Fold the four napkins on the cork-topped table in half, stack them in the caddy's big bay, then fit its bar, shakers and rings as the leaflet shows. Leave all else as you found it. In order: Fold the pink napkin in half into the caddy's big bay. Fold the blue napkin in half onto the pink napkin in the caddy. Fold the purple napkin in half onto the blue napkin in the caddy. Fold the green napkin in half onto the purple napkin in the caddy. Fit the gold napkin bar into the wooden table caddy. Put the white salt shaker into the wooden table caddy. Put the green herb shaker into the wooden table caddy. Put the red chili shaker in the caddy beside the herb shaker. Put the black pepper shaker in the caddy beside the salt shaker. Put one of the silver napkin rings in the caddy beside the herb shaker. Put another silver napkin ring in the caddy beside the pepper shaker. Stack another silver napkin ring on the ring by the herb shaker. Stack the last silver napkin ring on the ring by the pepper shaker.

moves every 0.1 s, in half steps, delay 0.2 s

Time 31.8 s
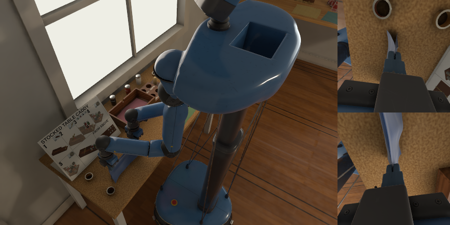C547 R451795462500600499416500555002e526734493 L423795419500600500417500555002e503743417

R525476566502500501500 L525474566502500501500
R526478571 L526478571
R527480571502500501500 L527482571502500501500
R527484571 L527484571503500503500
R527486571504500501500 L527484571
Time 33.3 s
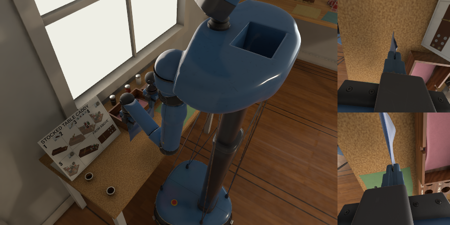C547 R473778520496600502416495555002e552742509 L445778476496600503417496555002e500742420

R523486565 L523486567
R522488558502500501500 L522486558501498503500
R517490543 L516490545
R511492530502500501500 L511492532
R507494516 L507496516
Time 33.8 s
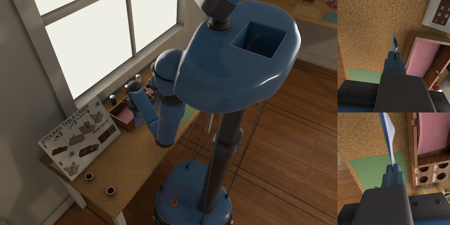C547 R480774539495600503416494555002e553742510 L452774495495600503416494555002e495741429

hold
hold
hold
hold
hold
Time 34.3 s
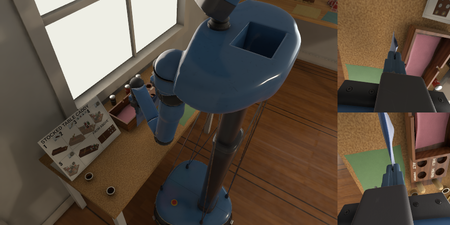C547 R481773543494600504416493554002e554742511 L453773499495600504416494554002e494741432

hold
hold
R490500509 L491498507
R480498518 L480498518
R470498527502500501500 L467498528501500503500
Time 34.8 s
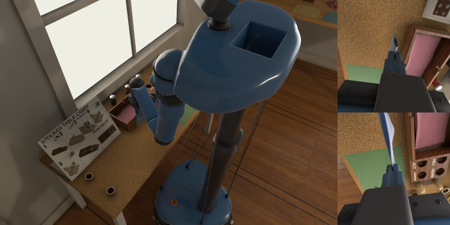C547 R481773543494600504416493554002e554742511 L453773500495600504416494554002e494741432

R461500534503500503500 L460500536
R455500538 L456498539503500503500
R454498540 L454498540
R455498538501500503500 L454498540
R455500538503500503500 L455500538501502503500
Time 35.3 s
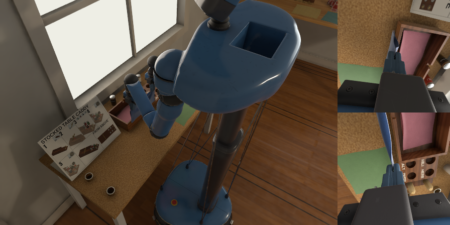C547 R470773553493600505416492554002e542740517 L441773510493600505416492554002e487737442

R455506538 L455506536503502503500
R456510534501502503500 L454510533503500503500
R455514531 L455514531
R456518530503500503500 L458518530501500503500
R458522529 L458522529503500503500
